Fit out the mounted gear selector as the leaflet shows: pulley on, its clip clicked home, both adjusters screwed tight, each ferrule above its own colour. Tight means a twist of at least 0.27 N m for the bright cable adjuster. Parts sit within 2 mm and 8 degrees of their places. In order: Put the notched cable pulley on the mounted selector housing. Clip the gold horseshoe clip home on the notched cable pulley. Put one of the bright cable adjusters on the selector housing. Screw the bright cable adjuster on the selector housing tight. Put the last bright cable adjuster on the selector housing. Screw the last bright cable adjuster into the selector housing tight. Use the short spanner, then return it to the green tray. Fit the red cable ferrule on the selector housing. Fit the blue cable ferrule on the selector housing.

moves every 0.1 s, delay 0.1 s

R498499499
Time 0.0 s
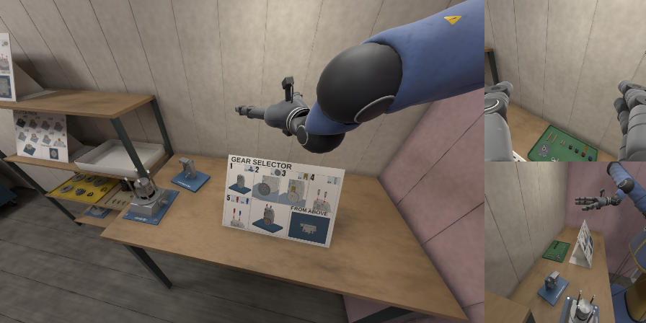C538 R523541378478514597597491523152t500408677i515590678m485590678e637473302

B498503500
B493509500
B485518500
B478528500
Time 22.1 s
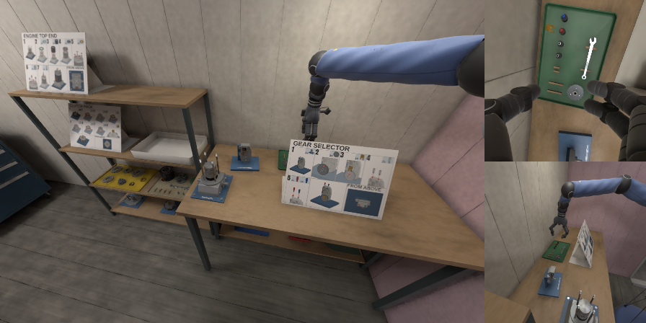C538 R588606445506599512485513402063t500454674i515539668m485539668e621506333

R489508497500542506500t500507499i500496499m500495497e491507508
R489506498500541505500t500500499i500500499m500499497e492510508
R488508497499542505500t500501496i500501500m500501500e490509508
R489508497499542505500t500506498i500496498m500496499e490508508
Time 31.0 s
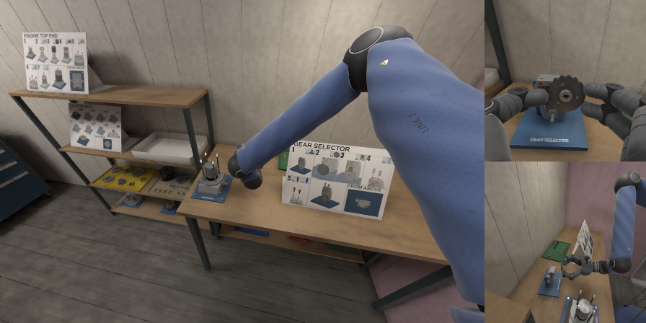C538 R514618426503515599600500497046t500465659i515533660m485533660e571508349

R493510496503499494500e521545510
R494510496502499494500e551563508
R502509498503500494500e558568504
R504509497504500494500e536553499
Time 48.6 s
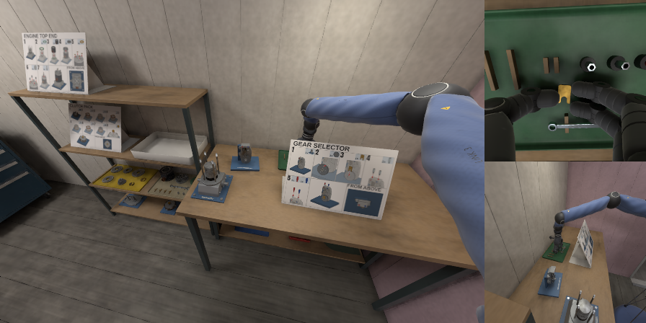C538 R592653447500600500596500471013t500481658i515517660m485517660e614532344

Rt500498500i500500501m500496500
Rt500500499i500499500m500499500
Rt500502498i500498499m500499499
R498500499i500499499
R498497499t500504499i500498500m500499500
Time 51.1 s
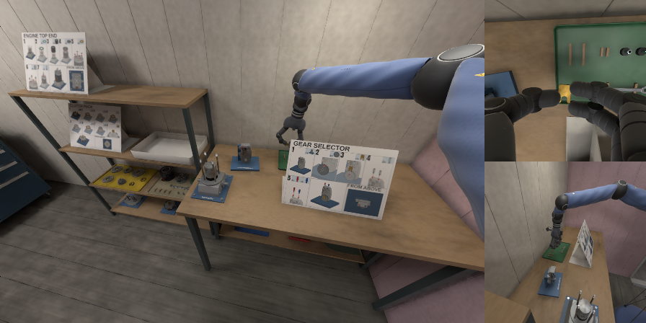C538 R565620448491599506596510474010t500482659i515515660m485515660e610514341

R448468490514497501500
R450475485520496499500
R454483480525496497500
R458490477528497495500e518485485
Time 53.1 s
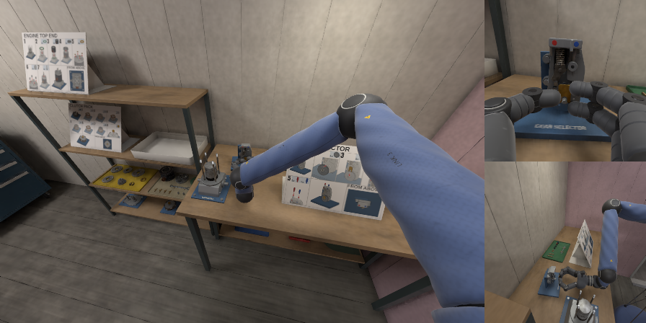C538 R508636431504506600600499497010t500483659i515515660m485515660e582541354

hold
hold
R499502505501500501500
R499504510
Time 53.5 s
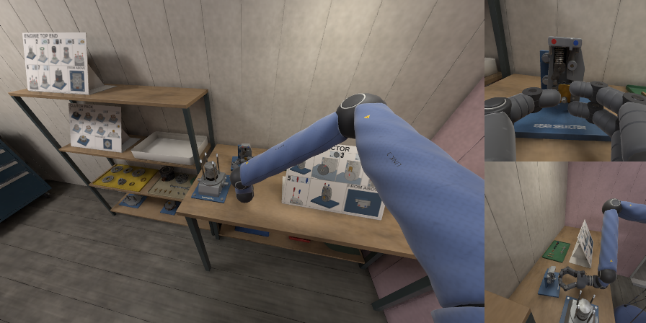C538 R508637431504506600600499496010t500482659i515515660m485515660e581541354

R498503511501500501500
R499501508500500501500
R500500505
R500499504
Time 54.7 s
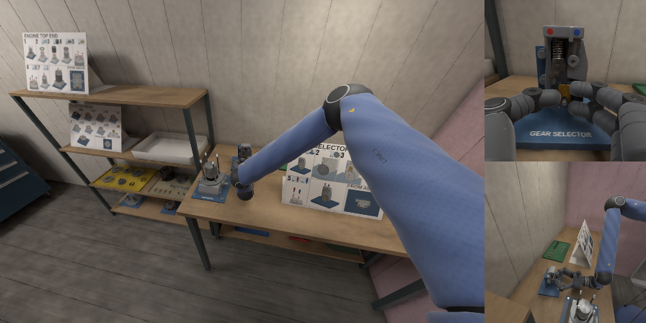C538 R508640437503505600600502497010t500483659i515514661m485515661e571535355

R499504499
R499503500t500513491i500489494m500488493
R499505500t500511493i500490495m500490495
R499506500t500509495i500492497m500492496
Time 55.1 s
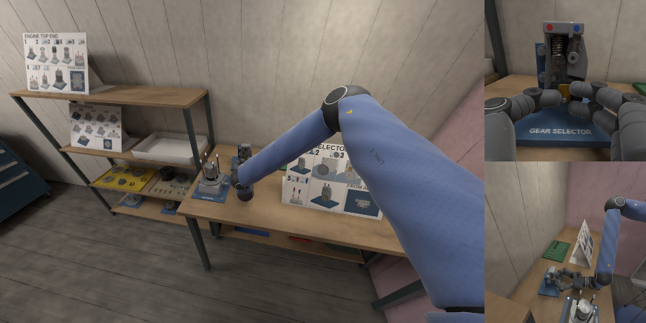C538 R508641437503505600600502497009t500483659i515514661m485515661e570536355

R498507499t500506496i500494497m500494497
R498507500t500504498i500496498m500496498
hold
hold
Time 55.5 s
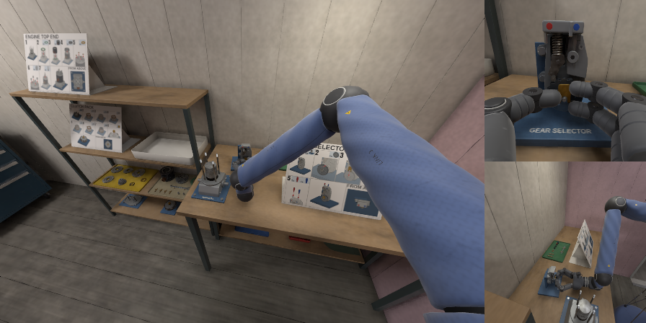C537 R508641438503504600600503497009t500483659i515515661m485515661e570536356

R499504499
R499498499t500503498
R499494499
R499492499
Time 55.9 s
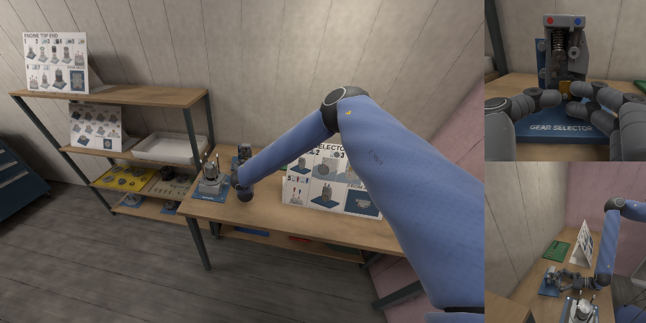C538 R508642437503505600600503497008t500483659i515515661m485512659e570536355

R499491499
R499493499
hold
hold
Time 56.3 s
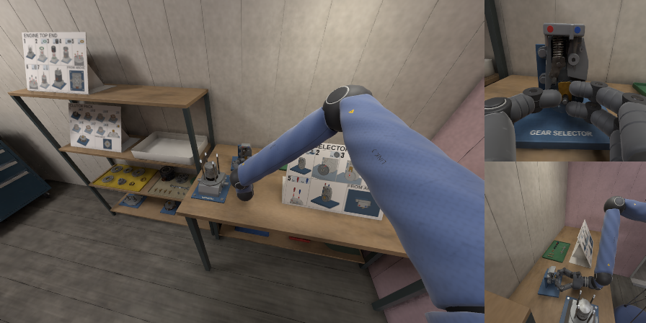C538 R508640437503505600600502497007t500483658i515515660m485512659e571536355

hold
hold
hold
R500500499
hold
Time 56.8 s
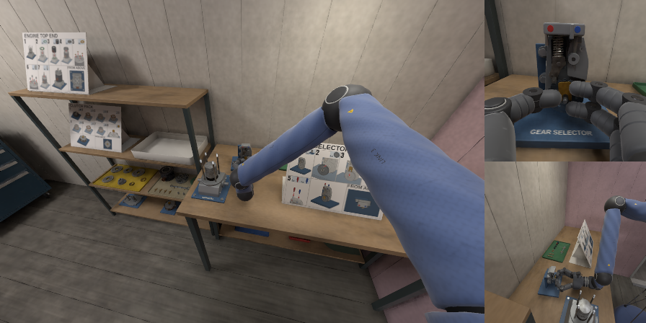C538 R508640437503505600600502497007t500483658i515514660m485512659e571535355

Ri500497499
hold
hold
R499498499500500504500
R499497498500501508500
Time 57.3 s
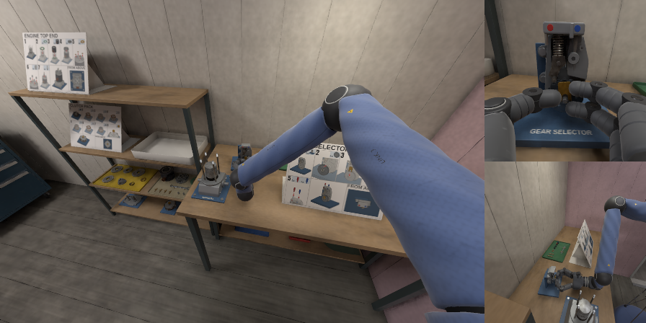C538 R508640437503505600600502497007t500483658i515514661m485511659e571535355

R499497498500501507500
R499500498500500504500
R498502499
R498503499
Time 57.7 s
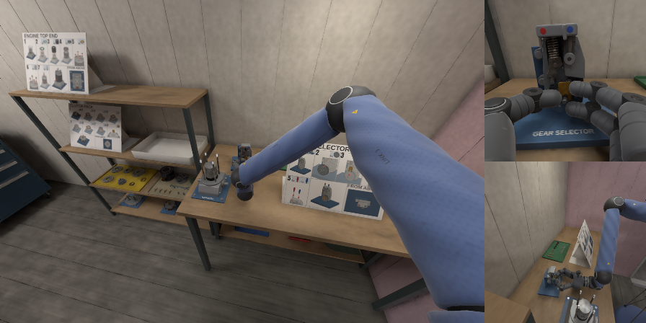C538 R508640437504506600599511496007t500483658i515514661m485511659e573536355

R499504499500500500500
R499504499
R499504498
R499505498
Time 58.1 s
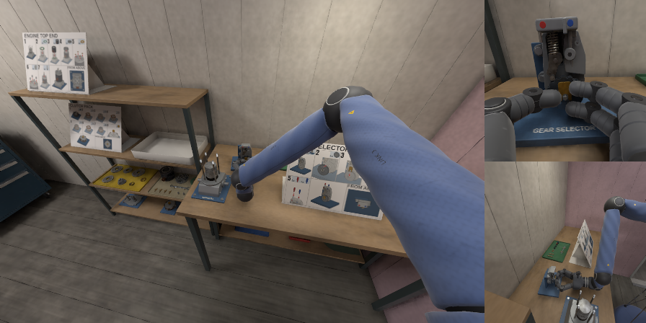C538 R508642437503505600599512496007t500483658i515514661m485511659e572536355

R499507498
R499506498
R499504498
hold
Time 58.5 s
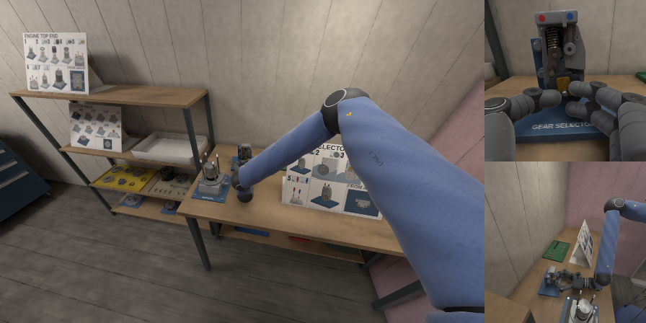C538 R508643437503505600599512496007t500483658i515514661m485511659e571538355

hold
R499500499
R499499499
R499497498
R499496498
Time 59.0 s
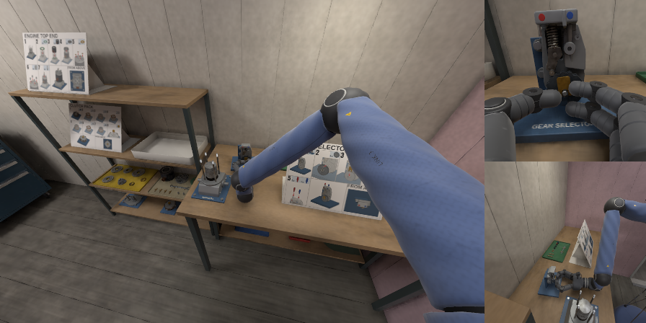C538 R508643437503506600599512496007t500483658i515514661m485511659e571537355

hold
hold
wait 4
R499498499
hold
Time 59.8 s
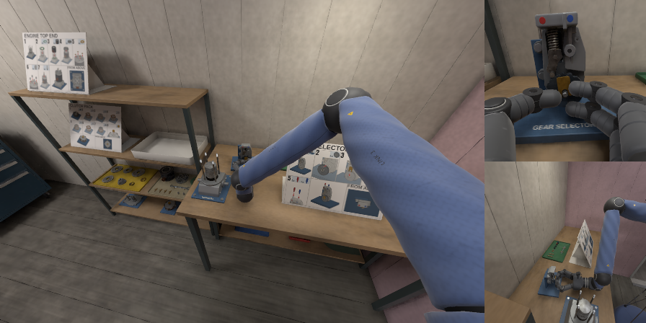C538 R508643436503506600599512496007t500483658i515514661m485511659e571537355

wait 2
Rt500502499i500498499
Rt500499500i500499500
Rt500498500i500502500m500502500
Rt500497500i500503500m500503500
Rt500496500i500505500m500505500
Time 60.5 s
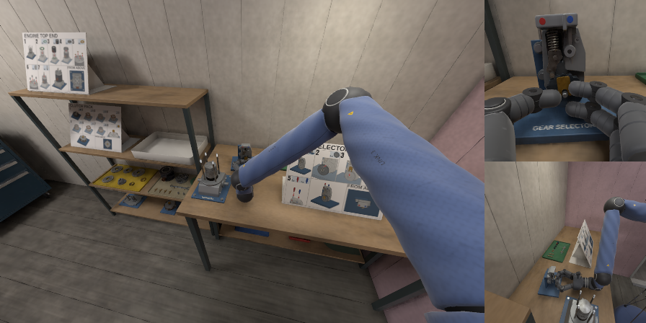C538 R508642436503506600599512496007t500483658i515514661m485512659e572537355

Rt500495500i500507500m500507500
Rt500497500m500506501
Ri500503499m500505501
hold
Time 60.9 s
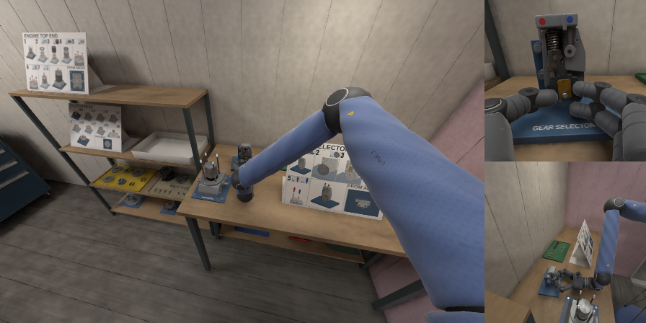C538 R508642436503506600599512496019t500478658i515520661m485518659e572537355

hold
R499498495
R499497490
R499494484
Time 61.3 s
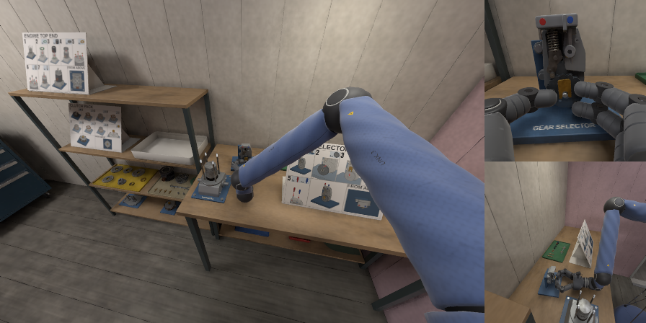C538 R508642436503506600599512496021t500478658i515521660m485520660e572537355

R499489480
R499486478
R499485478
R499487484
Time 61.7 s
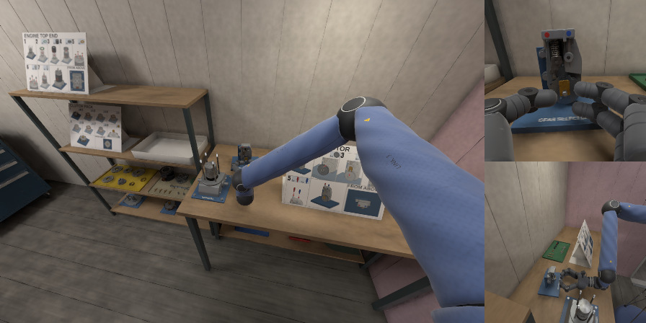C538 R508639428503507600599512496021t500478658i515521660m485520660e585544354

hold
hold
R497499499501500500500
hold
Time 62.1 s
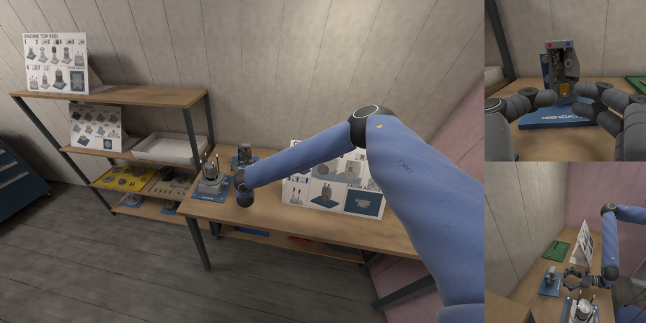C538 R508636425503506600599512496021t500478658i515521660m485521660e591548353

R500499499
hold
R499499500
R498502505500500497500
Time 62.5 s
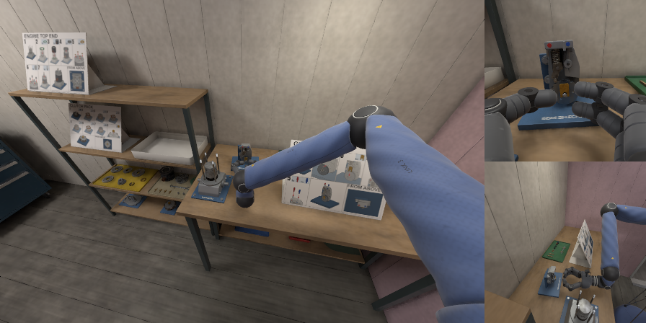C538 R508636425503506600599512496021t500478658i515521660m485521660e591548353

R498505512501500493500
R498507516501499491500
R499507518500499491500
R499505516
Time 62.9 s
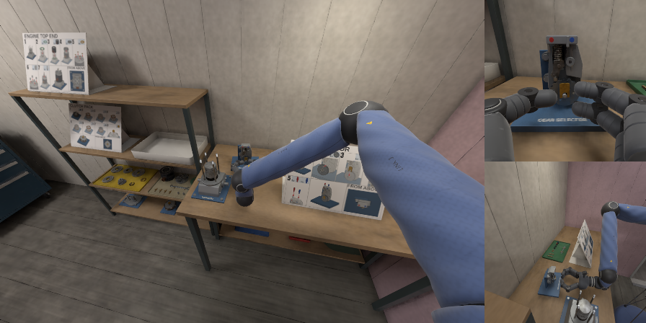C538 R508638429503504600600504497021t500478658i515521660m485521660e582544354

R500503512500500498500
R500501506
hold
hold
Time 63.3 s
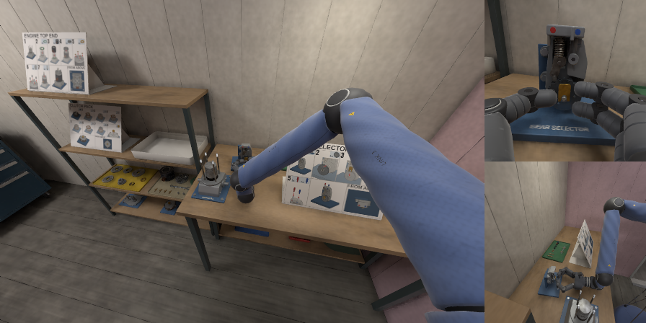C538 R508640435502503600600499498021t500478658i515521660m485521660e572537355

hold
R499499501
R499500503
R498500503500501500500
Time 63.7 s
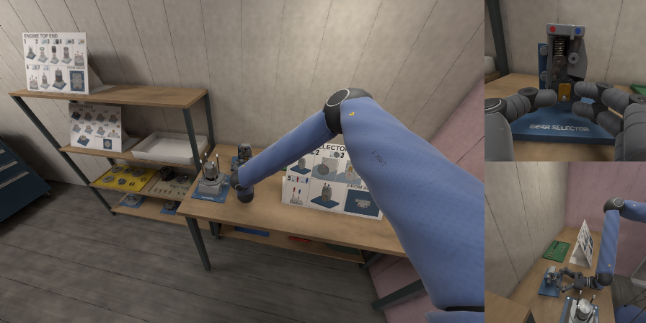C538 R508640435503504600600499497021t500478658i515521660m485521660e572537355

R499500503
hold
hold
hold
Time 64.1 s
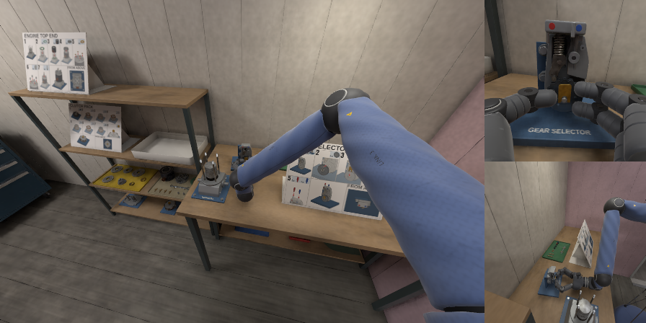C538 R508641437503504600600499497021t500478658i515521660m485521660e571537355

Rt500506500i500495500m500495500
hold
Rt500506500
Rt500504500i500495500m500495500
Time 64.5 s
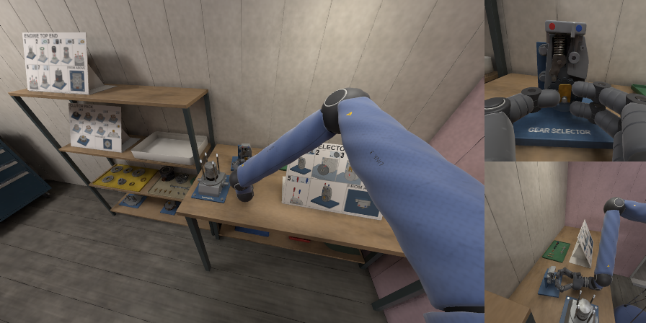C538 R508641437503504600600499497013t500482659i515517660m485517660e571537355

Rt500498500i500495500m500495500
Rt500499499i500500501m500499500
Rt500502498i500500499m500499499
Rt500504497i500499498m500499498
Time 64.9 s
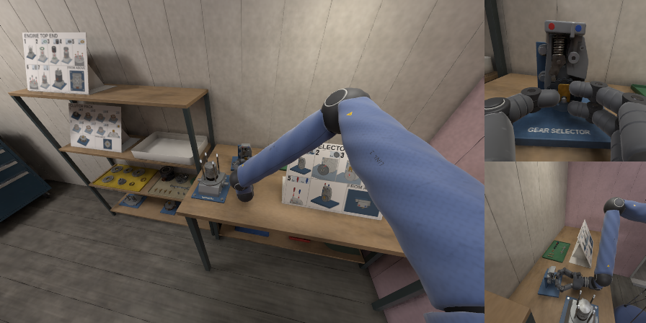C538 R508641437503504600600499497011t500481659i515515661m485514660e571537355

Rt500504498
Ri500497499m500497499
R499498499m500496499
R499496499
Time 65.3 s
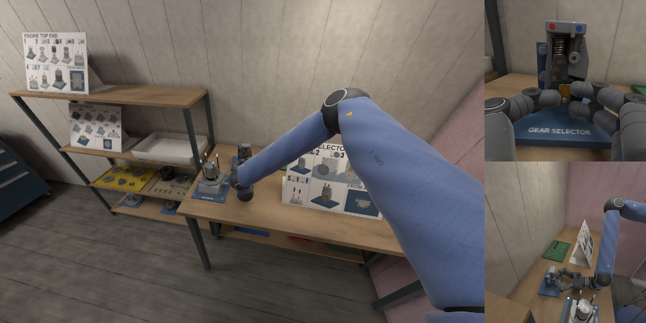C538 R508641437503504600600499497011t500482658i515515660m485515660e571537355

R499494499
R499494498
R499494498
R498494499
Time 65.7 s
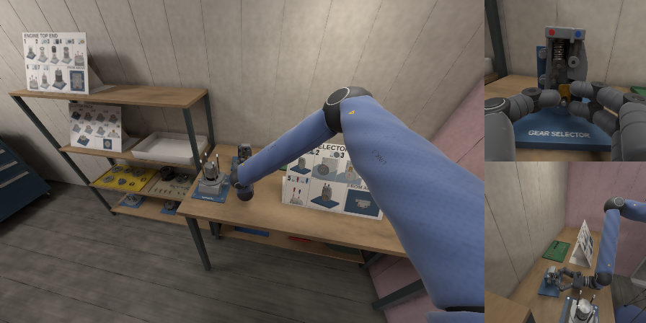C538 R508639436503504600600499497011t500482658i515515660m485515660e572537355

R498495500
hold
R499498499
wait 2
R499501498
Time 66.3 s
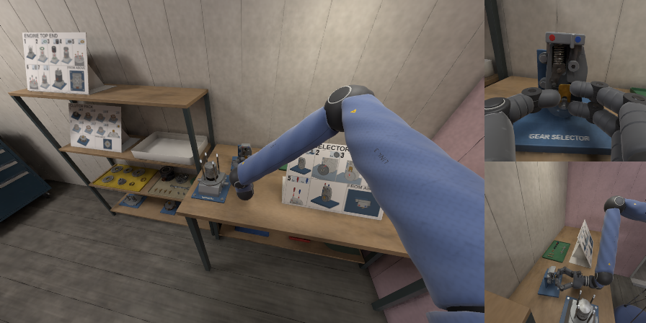C538 R508638437503504600600499497011t500482658i515515660m485515660e572536355

R499503498
R499504499
R498503500
R498502501
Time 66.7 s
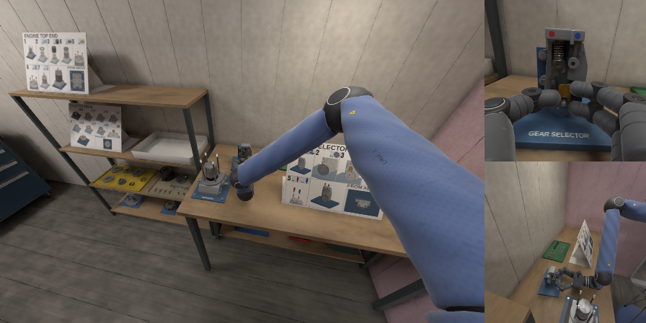C538 R508639437503504600600499497011t500482658i515515660m485515660e572537355

R499500501
hold
hold
R499499500
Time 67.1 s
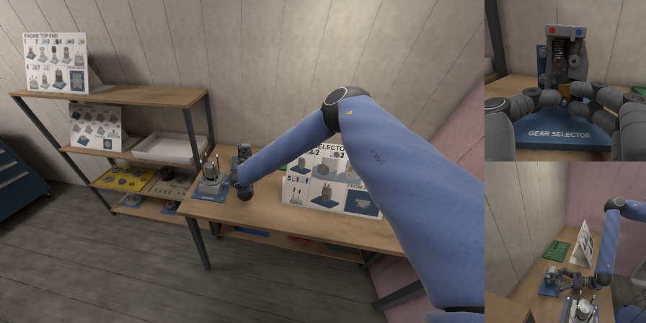C538 R508640437503504600600499497010t500482658i515515660m485515660e570536355

R499499501
hold
hold
R499500500t500507497i500495497m500494497
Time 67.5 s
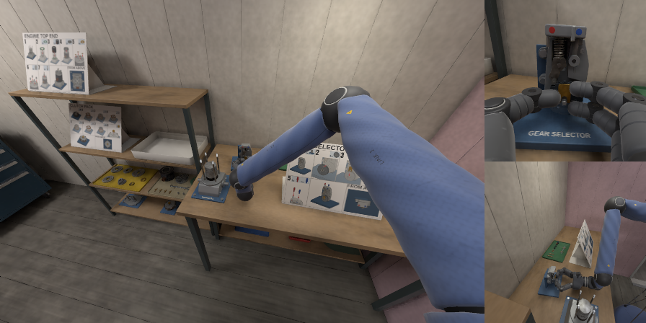C538 R508640437503504600600499497010t500482658i515515660m485515660e570536355

R499500499t500512495i500491495m500490495
R499502499t500514492i500488493m500488493
R499503499
R499503499m500487493
R499503499
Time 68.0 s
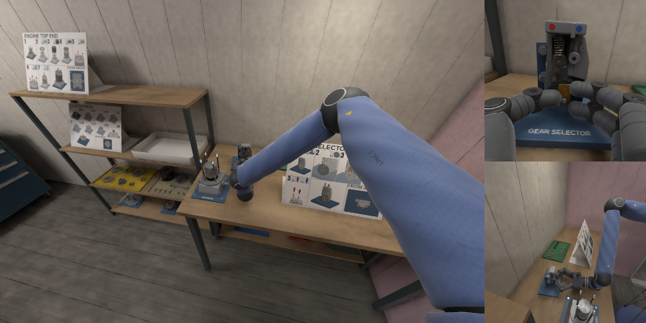C538 R508641437503504600600499497009t500483658i515515660m485515660e570537355

R499505499t500514492i500487493
R499506499
hold
hold
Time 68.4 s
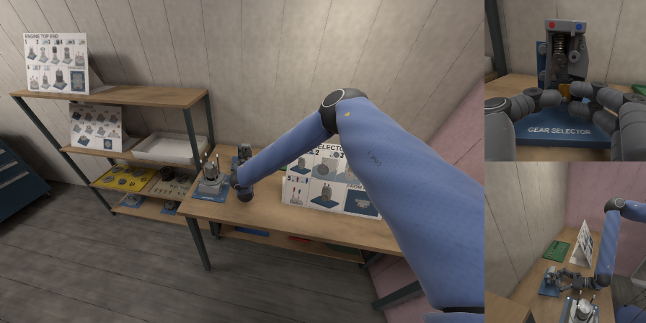C538 R508641438503503600600500497009t500483658i515515660m485515660e569538356

R499503500i500489494m500488494
R499500500
Rt500511494i500490495m500490495
Rt500510495i500491496m500491496
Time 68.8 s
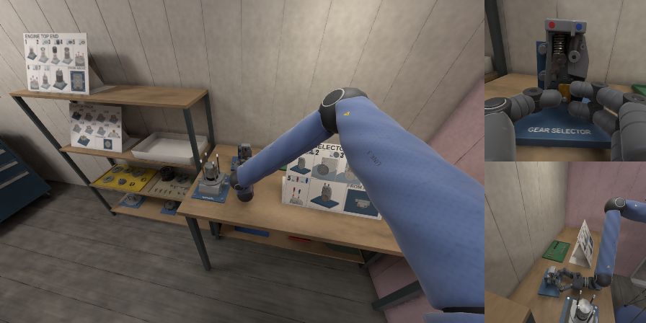C538 R508641437503504600600500497009t500483658i515515660m485515660e570537356

hold
hold
R499498499t500509495i500492496m500492496
R499497499t500506497i500494498m500494497
Rt500504498i500496498m500496498
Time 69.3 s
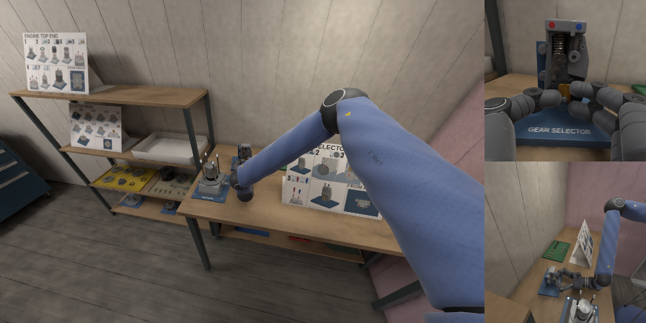C538 R508641437503504600600499497009t500483659i515515660m485515661e570537356

Rt500503498i500497498m500497498
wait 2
R499498499i500497499
Rt500502499i500498499m500498499
Rt500501500i500499500m500499500
Rt500499500i500501500m500501500
Rt500498500i500502500m500502500
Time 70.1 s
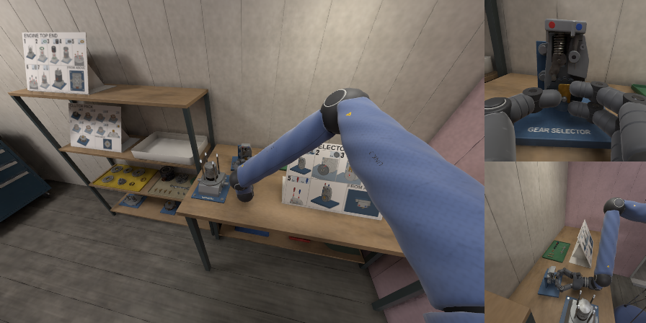C538 R508641437503504600600499497009t500483658i515515660m485515660e571538355

Rt500496500i500504500m500504500
Rt500494500i500505500m500505500
R498499498t500494501m500505500
Rt500497500i500503500
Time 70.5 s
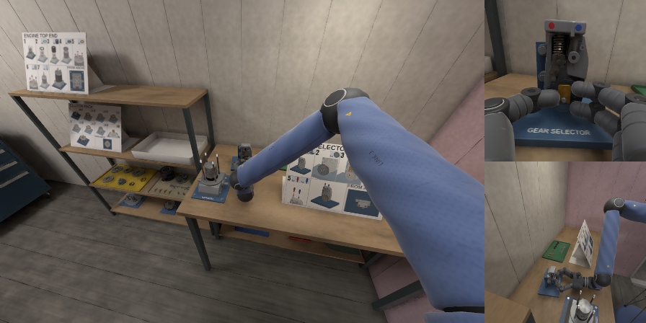C538 R508641437503503600600499497016t500480658i515518660m485518660e570537355

R499500499
hold
R499499498
R500497492
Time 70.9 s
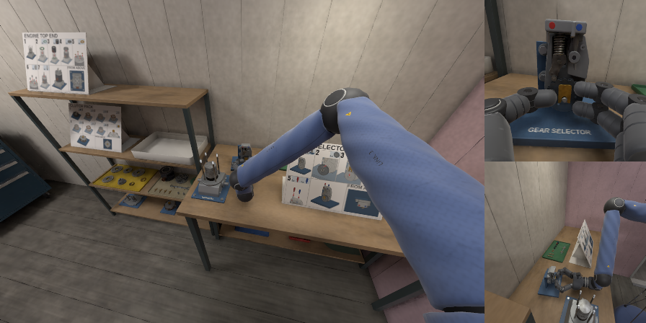C538 R508641437503504600600499497022t500477658i515521660m485521660e570537355

R501493487
R504486483
R507479482
R508477483
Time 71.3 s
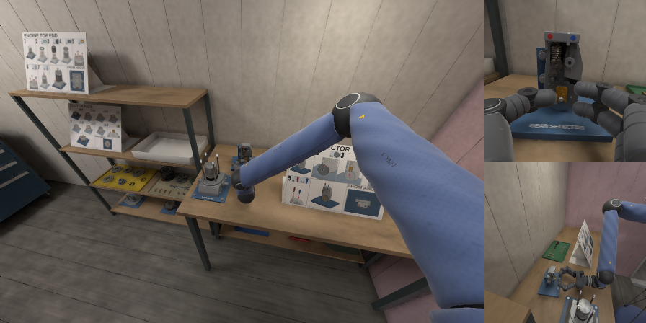C538 R510637431504504600600499496022t500477658i515521660m485521660e579540355

R507479485
R504486491
R500494496
hold
